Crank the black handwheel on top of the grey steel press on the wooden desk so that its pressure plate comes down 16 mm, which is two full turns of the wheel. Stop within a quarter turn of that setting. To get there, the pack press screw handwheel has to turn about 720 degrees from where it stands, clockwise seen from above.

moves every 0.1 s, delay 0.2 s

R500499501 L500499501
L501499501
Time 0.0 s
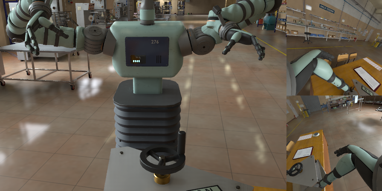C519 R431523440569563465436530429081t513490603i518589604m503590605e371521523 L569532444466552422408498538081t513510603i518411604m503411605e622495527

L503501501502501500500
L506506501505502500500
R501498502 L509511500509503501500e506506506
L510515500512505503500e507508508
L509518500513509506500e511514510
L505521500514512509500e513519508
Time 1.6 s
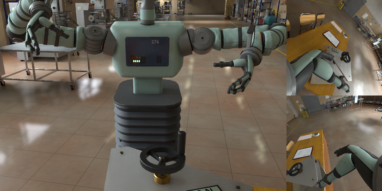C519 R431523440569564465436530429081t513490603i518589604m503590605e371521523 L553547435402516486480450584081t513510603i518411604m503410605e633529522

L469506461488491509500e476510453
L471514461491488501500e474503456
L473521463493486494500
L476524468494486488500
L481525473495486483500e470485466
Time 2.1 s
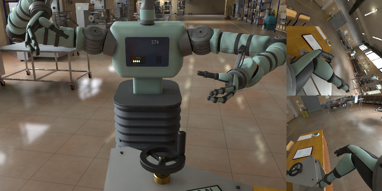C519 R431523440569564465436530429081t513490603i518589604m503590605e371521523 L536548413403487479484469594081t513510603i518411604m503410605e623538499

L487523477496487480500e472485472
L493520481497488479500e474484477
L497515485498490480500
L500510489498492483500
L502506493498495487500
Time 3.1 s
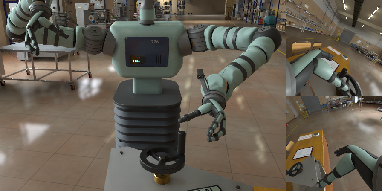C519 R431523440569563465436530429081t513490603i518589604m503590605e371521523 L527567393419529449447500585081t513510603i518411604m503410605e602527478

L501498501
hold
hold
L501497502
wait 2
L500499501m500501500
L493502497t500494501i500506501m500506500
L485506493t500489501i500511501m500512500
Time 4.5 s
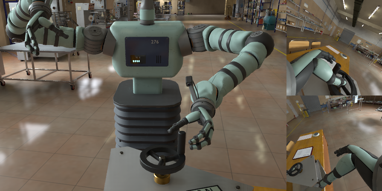C519 R431523440569563465436530429081t513490603i518589604m503590605e371521523 L517572388419529449447500585058t513496605i518426606m503425605e594530473

L484506492t500499500i500501500m500501500
L488504495t501484498i500512499m500507499e482502494
L492502497t500499500i500503500m500502500e485498495
L496500499t500490499i500507500m500504500e491499497
Lt499506500i500495500m500499500e497501499
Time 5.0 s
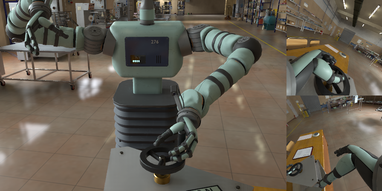C519 R431523440569563465436530429081t513490603i518589604m503590605e371521523 L508576383419529448446500584038t513484604i518436605m504432605e582534469

R501498501
hold
hold
hold
hold
L500499501
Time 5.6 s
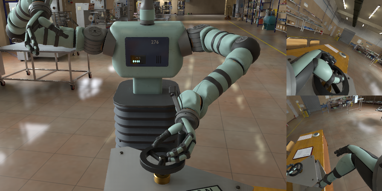C519 R431523440569563465436530429081t513490603i518589604m503590605e371521523 L507576383419529448446500584044t512489604i518432605m504432605e581534468

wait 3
Lt513494501i501491500m500496501
Lt535477495i502475496m500481502
Lt545458482i504457484m500460496
Lt533444467i504460479m500454488
Lt500441461i502477485m500464484
Lt488460472i501490492
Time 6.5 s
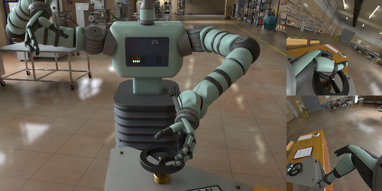C519 R431523440569563465436530429081t513490603i518589604m503590605e371521523 L507576383419529448446500584048t553462596i520399598m503404606e581534468

L500498500t487480486i501495495m500491493
Lt495496499i500514509m500502501
Lt497507508i497557513m500541515
Lt491517516i495580486m501581498
Lt480524518i496564458m501580464
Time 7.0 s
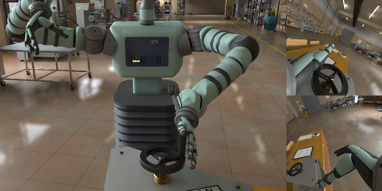C519 R431523440569563465436530429081t513490603i518589604m503590605e371521523 L507575383420530448446500584020t554418565i522390592m503379593e580533468

Lt480521514i498529459m501549452
Lt486513506
L500498502500500500500t492505502i500500493m500502488
Lt497503501i500500496m500500494
Li500499495m500500495
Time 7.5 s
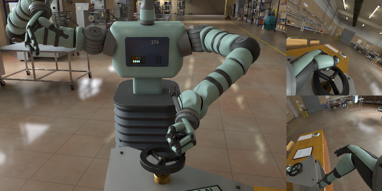C519 R431523440569564465436530429081t513490603i518589604m503590605e371521523 L507576382419529448446500584000t533442585i518465558m505466561e580534468

L500498496t499502500i499499495
L501498488i499499495m500500498
L498498481
L494499477i500499498
L487499477500501499500e466502494
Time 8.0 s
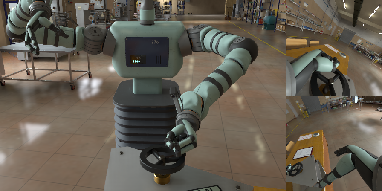C519 R431523440569563465436530429081t513490603i518589604m503590605e371521523 L507576379419529449446500584000t529445585i517465552m505467554e579534467

L480498480m500499500
L475498486i501498501
L473498492m500498500
L471498501i501497502
L472498508
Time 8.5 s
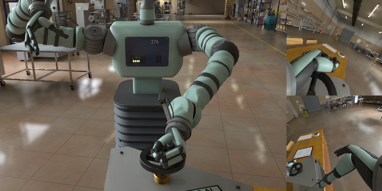C519 R431523440569563465436530429081t513490603i518589604m503590605e371521523 L498576368419530450447500585000t529445585i517466550m505467553e563537465

L475498516
L479499522
L485499527i500498501m500499501
L492498531
L501498531i500499501
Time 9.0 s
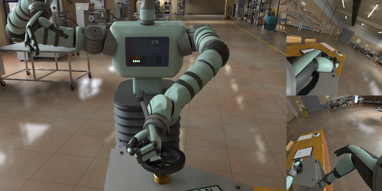C519 R431523440569564465436530429081t513490603i518589604m503590605e371521523 L485576375419530450447500585000t529445585i517464552m504466553e555536465

L510498530
L518498526
L524498521
L529498513i500500499
L533498504
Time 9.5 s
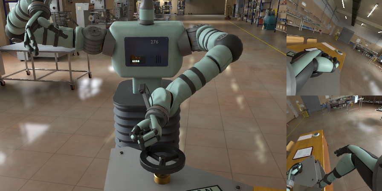C519 R430523440569563465436530429081t513490603i518589604m503590605e371521523 L488576390419530450447500585000t529445585i517464554m504466554e566531465

L534499494m501500500
L532499486i501498500m500499500
L525499479
L518499474
L509499472
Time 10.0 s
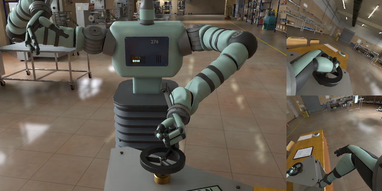C519 R431523440569563465436530429081t513490603i518589604m503590605e372521522 L504576389419530449446500584000t529446586i518465553m505467553e578530467

L501498472500500500500
L493498473
L486498475m500499501
L480498481
L476498486i499498500
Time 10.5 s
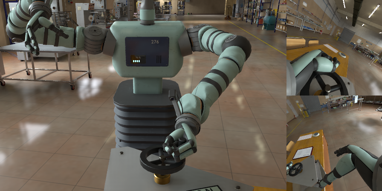C519 R431523440569564465436530429081t513490603i518589604m503590605e371521523 L506576375419530449447500585000t529446586i518465553m504466553e572533466

L473498494
L472498501
L472499509
L475499516
L480499522
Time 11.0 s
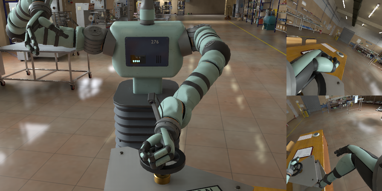C519 R431523440569564465436530429081t513490603i518589604m503590605e371521523 L491576369419529449447500585000t529446585i517465553m504466554e556536465

L486498528i501499500
L494498531
L501498531
L511498529
L518498526
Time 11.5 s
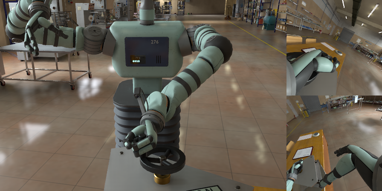C519 R431523440569563465436530429081t513490603i518589604m503590605e371521523 L484576380419530449447500585000t529446585i517464554m504466554e557532465

L525498520i500500499
L529498512
L532498503m500500499
L533499495
L530499486i500498500
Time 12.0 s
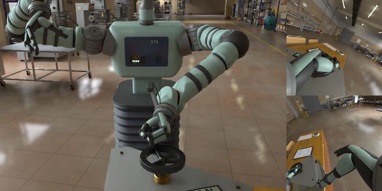C519 R430523440569563465436530429081t513490603i518589604m503590605e371521523 L493576392419530449447500585000t529446586i517465553m504466554e571529466

L524499481
L516499481m501498501
L508499484
L504498491i500498500
hold
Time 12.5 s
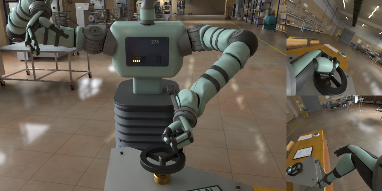C519 R431523440569563465436530429081t513490603i518589604m503590605e371521523 L507576384419530449446500584000t529446586i517465553m505467553e578528467

L500498499
Lm499499500
hold
Li500500501m499500500
Lt500503503i500503507m500501502
Lt499518514i500502529m500501516
Lt491542520i501481548m500484541
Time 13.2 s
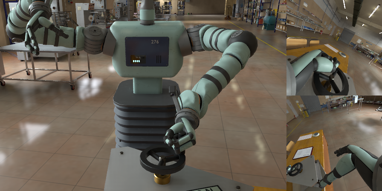C519 R431523440569563465436530429081t513490603i518589604m503590605e371521523 L507576383419529449446500584000t529446586i517465553m505466553e578529467

Lt490554515i502450545m499459548
Lt486548505i503445524m499449535
Lt489530498i500463503m499461513
Li499484496m500476501
Lm500488499
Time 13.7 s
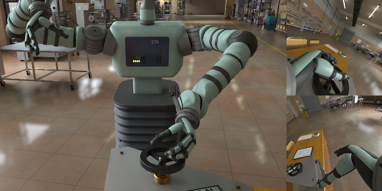C519 R431523440569563465436530429081t513490603i518589604m503590605e371521523 L507576383419529449447500584053t520496606i519427608m504435604e578529467

hold
L504496504
L511492509
L520485514
L528479519
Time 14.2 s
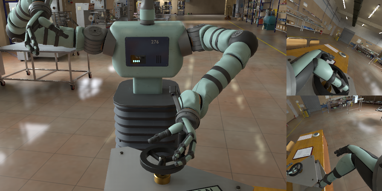C519 R431523440569563465436530429081t513490603i518589604m503590605e371521523 L508576383419529449447500585081t513510603i518413605m504411605e578528467

L532476521
L533474521
L531472521
L530472521
L526474518
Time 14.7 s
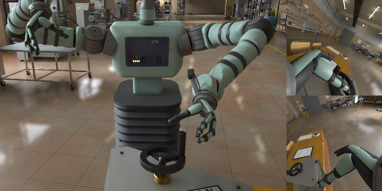C519 R431523440569563465436530429081t513490603i518589604m503590605e371521523 L520567391420530449446500584081t513510603i518413605m504410605e594518475

L521477514
L514485510
L506493505
hold
hold
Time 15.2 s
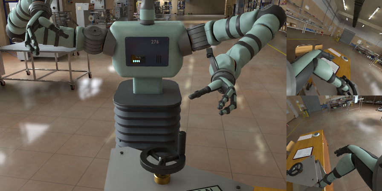C519 R431523440569563465436530429081t513490603i518589604m503590605e371521523 L535554401419530449446500584081t513510603i518413605m504410605e607509486

hold
hold
hold
hold
hold
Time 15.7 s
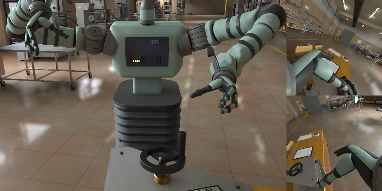C519 R431523440569563465436530429081t513490603i518589604m503590605e371521523 L535553401419530449447500584081t513510603i518413605m504410605e607509486

hold
hold
hold
hold
hold
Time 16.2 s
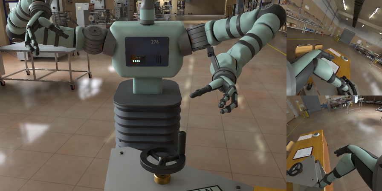C519 R431523440569563465436530429081t513490603i518589604m503590605e371521523 L535553401419530449447500584081t513510603i518413605m504410605e607509486

done
